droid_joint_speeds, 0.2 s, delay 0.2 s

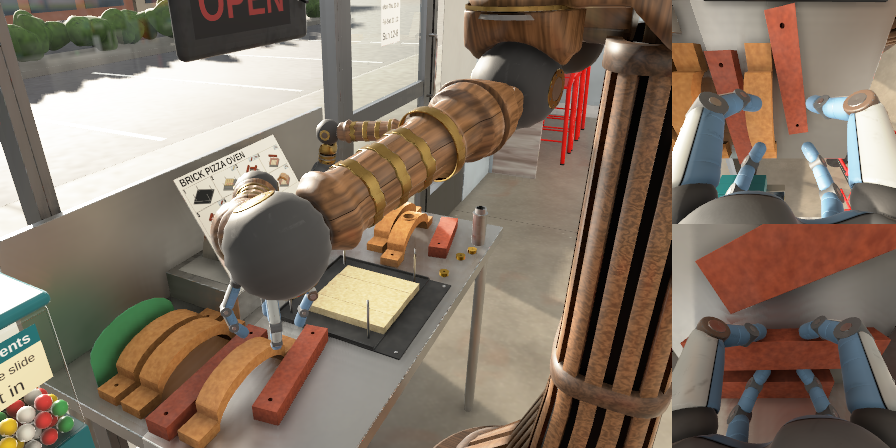R joints 39 53 -68 57 47 -80 -33, 832 -387 35, 11 0 -99, 70 71 8, 73, tips 0 -47 178, 45 -3 177, -3 46 177, -47 3 178. L joints 79 81 -113 127 68 -78 98, 483 368 156, 0 0 -100, -70 -71 0, 91, tips 0 55 178, 55 0 179, 0 -55 178, -55 0 179. Torso joints 453. Base. Camera -87 1032 787, 47 -77 -43, -86 -51 -4

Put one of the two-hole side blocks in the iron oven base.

[0.48, -0.08, -0.19, 0.95, 0.00, -0.50, -0.05, 0.70, 0.000, 0.000, 0.000, 0.000, 0.000, 0.000, 0.000, 0.000, 0.000, 0.001, -0.008, 0.000, 0.00, 0.01, 0.01, 0.00, 0.01, 0.00, 0.00, 0.53, 0.000, 0.000, 0.000, 0.000, 0.000, 0.000, 0.000, 0.000, 0.000, 0.000, 0.000, 0.000, -0.005, 0.000, 0.000, 0.00]
